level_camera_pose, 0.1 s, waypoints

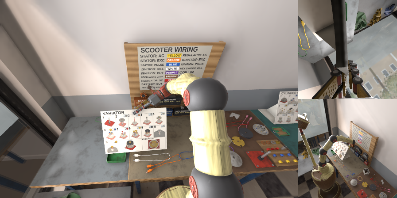R -86 549 512, -82 46 -34, 7 -51 -86, 2. Base. Camera 863, 0 65 76, 100 0 0
R479637378418546466507449414002 B500500500

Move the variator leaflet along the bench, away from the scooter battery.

R455638372419547465508450414001 B501500500
